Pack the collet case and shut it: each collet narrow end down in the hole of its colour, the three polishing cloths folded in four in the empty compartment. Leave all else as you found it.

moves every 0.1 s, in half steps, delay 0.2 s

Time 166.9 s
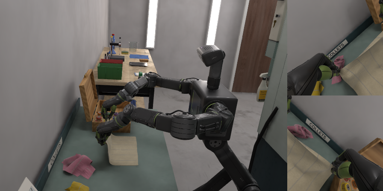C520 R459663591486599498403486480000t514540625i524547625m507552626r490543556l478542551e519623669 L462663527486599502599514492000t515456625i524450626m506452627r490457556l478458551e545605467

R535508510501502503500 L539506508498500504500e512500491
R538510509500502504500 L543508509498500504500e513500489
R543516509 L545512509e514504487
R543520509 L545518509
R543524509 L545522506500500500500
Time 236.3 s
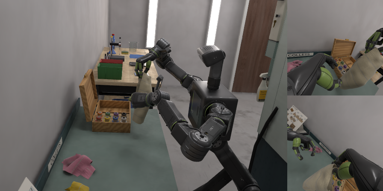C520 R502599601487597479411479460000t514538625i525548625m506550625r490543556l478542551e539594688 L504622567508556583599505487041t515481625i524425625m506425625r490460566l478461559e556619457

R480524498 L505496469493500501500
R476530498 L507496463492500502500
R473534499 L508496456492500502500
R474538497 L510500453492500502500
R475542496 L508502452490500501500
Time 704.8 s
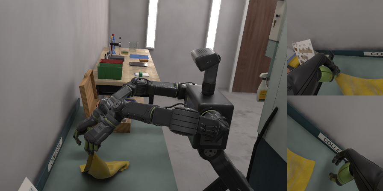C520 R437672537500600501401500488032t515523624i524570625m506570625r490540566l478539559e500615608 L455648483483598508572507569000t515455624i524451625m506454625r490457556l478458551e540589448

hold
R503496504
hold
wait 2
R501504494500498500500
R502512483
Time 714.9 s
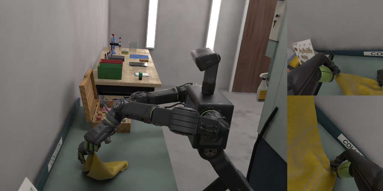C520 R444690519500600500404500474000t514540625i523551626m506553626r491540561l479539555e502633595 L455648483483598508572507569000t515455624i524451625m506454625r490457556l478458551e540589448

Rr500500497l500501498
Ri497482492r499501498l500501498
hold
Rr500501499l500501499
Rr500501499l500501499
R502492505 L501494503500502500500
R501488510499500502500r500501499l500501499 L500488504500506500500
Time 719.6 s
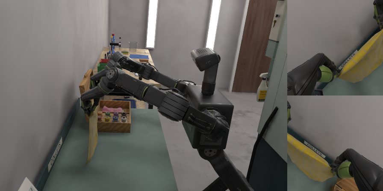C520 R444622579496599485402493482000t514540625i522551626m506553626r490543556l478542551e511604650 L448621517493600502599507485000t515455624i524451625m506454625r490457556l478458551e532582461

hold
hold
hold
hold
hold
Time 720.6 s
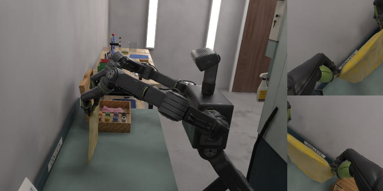C520 R444622579496599485402493481000t514540625i522551626m506553626r490543556l478542551e511604650 L448621517493600502599507485000t515455624i524451625m506454625r490457556l478458551e532582461

hold
R503506499 L504504502
R505518498 L505510503
R507532499 L506520501
R509542500 L509526500
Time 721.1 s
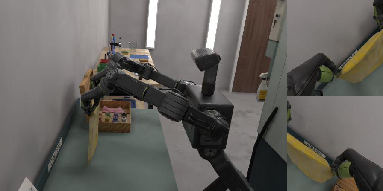C520 R444624579496599485402493481000t514540625i522551626m506553626r490543556l478542551e511605651 L448622518493600502599507485000t515455624i524451625m506454625r490457556l478458551e532583460

R516546500 L515530501
R525542500499500497500 L524530502498502499500
R533536502 L535530503499500497500e509502487
R540530501501500498500 L541530504499500497500e512498486
R542528502502500496500 L544526503499500497500
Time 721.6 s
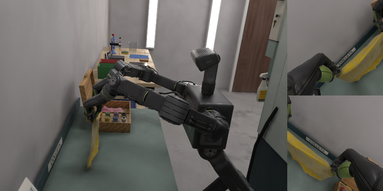C520 R449635579497599485402494481000t514540625i522551626m506553626r490543556l478542551e513611655 L453630518494600501599506485000t515455624i524451625m506454625r490457556l478458551e534585457

R542530502 L542528502500500496500
R542530502500500496500 L542530502500500496500
R542530502500498496500 L542530502500500496500
R541530504502498496500 L541528504
R542530502502500496500 L541530504500500496500
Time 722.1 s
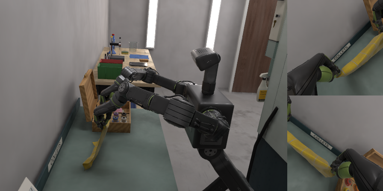C520 R461644580500599486402497481000t514540625i522551626m506553626r490543556l478542551e516614661 L464639519497600501599503485000t515455624i524451625m506454625r490457556l478458551e537586453

R542530502500500496500 L542532502498500495500
R539532503500500496500 L540532501
R538534502 L538532502499502497500e507504492
R536534501502500496500 L537534504
R536536501 L537536504499500497500
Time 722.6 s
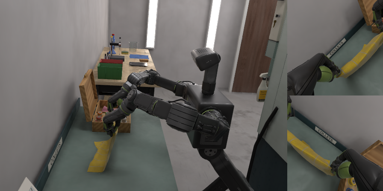C520 R471653580503599486402500481000t514540625i522551626m506553626r490543556l478542551e518618664 L475648519500600500599500484000t515455624i524451625m506454625r490457556l478458551e539587450

R535536503 L535538503
R535536503499498497500 L535536503499500497500
R536536501 L536536501
R533534502501500498500 L533534502501500498500
R530532503 L530532503
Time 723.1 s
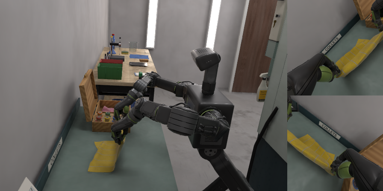C520 R481663581505599487402502480000t514540625i522551626m506553626r490543556l478542551e521623667 L484658520502600499599498484000t515455624i524451625m506454625r490457556l478458551e539591447

R524524502501500498500 L524524502499500497500
R516514500 L518516501
R509506500
hold
hold
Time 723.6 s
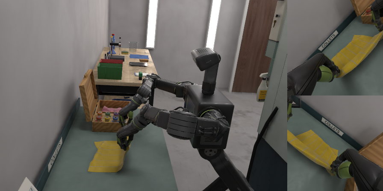C520 R486669581506599487402503480000t514540625i522551626m506553626r490543556l478542551e522625668 L490664520504600499599496484000t515455624i524451625m506454625r490457556l478458551e539593447

hold
hold
hold
L500498500
hold
hold
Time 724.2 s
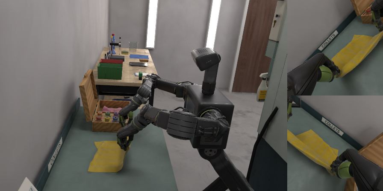C520 R486669581506599487402504480000t514540625i522551626m506553626r490543556l478542551e522625668 L490664520504600499599496484000t515455624i524451625m506454625r490457556l478458551e539593447

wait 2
R509498500501500498500 L508498502501500498500
R515498501501500494500 L513498500500500496500
R522496501502498492500 L520496502499500493500e504486505
R529496502503498490500 L524496502499500490500e503486506
R531498501501498489500 L524496502498500487500
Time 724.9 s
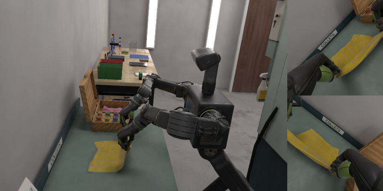C520 R488669581509599488402507480000t514540625i522551626m506553626r490543556l478542551e522625668 L491664520506600499599494485000t515455624i524451625m506454625r490457556l478458551e539593447

R530498500501498489500 L523498503498500487500
R529496502501498489500 L523498503499500490500
R529496502501498489500 L522498501499500490500
R524498502503500490500 L520496502499500490500
R518498501502500492500 L515496501499500493500
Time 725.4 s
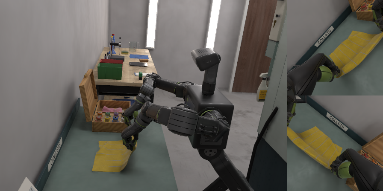C520 R497669582520597490404517478000t514540625i522551626m506553626r490543556l478542551e522624669 L498664521518598497597482485000t515455624i524451625m506454625r490457556l478458551e539590448

R511498501 L509498500
hold
R503498499
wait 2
R493496501500500504500 L496498500501500503500
R484496500500500509500 L487496500501500507500
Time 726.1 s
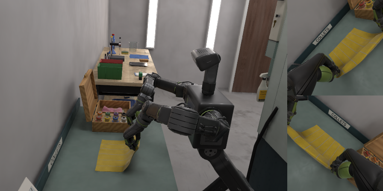C520 R499669582523597490405521478000t514540625i522551626m506553626r490543556l478542551e522624668 L500664521521598497597479485000t515455624i524451625m506454625r490457556l478458551e539590448

R476496498498502512500 L479496498501500510500
R470496497497502514500 L474496497502500513500
R467498498496502516500 L471498495501500514500
R466504500497504519500 L470502497501500514500
R469508499498504517500 L470510497502500513500
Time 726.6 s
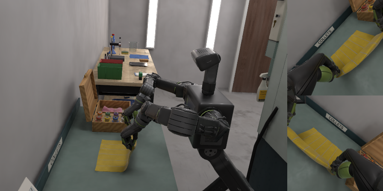C520 R492668581513598489403511479000t514540625i522551626m506553626r490543556l478542551e522625669 L494663520512599498598487485000t515455624i524451625m506454625r490457556l478458551e539591447

R471512498497502514500 L468516496501500510500
R474516497498502512500 L468522496502500508500e487510507
R478520499499504511500 L471524498502500508500e487510507
R478520499499504511500 L473526499501500507500e484518505
R479520498499502511500 L473526499501500507500
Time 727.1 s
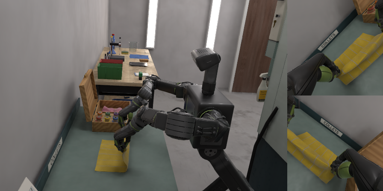C520 R484671581501599487402498481000t514540625i522551626m506553626r490543556l478542551e522628669 L486667520504600500599496485000t515455624i524451625m506454625r490457556l478458551e537594448

R479520498501502512500 L474526497501500507500
R479522498501502512500 L472528496501500507500
R479522498499502511500 L472526496501500507500
R478522499499504511500 L474526497501500507500
R478522499500504509500 L474528497501500507500
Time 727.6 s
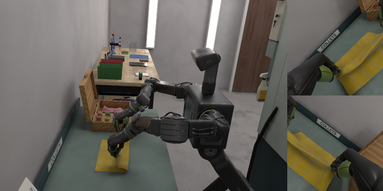C520 R476678580489598486402487484000t514540625i522551626m506552626r490543556l478542551e522633667 L476676519497600501599503485000t515455624i524451625m506454625r490457556l478458551e532601449

R478522499500502509500 L473528499501500507500
R478522499499502511500 L471526498501500507500
R478524499499502511500 L474526497502500505500
R476520498500502509500 L474526497502500505500
R476516498500502509500 L471522498501500507500
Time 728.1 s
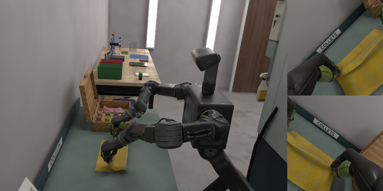C520 R470684580481597486403479486000t514540625i522551626m506552626r490543556l478542551e521637666 L469683519491600501598509485000t515455624i524451625m506454625r490457556l478458551e529606451

R473510499498502508500 L473514499
R475506500499502506500 L477506497500500504500
R480500498499500506500 L483500498
R488498498 L491500500
R496498500 L497498501
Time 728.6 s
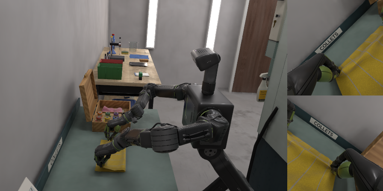C520 R462689580474595486405472488000t514540625i522551626m506552626r490543556l478542551e521641664 L461689518487599502598513485000t515455624i524451625m506454625r490457556l478458551e526611453

hold
hold
hold
R496500498 L496500500
R492502498 L491502500
R490504497 L490504501
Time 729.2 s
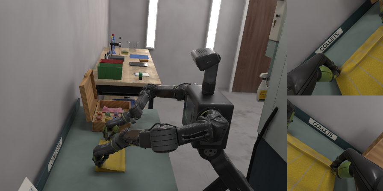C520 R461689580473595486405471488000t514540625i522551626m506552626r490543556l478542551e520641663 L460689518487599502598514485000t515455624i524451625m506454625r490457556l478458551e525611453

R492504498 L491504500
R496502500
R500498500
hold
hold
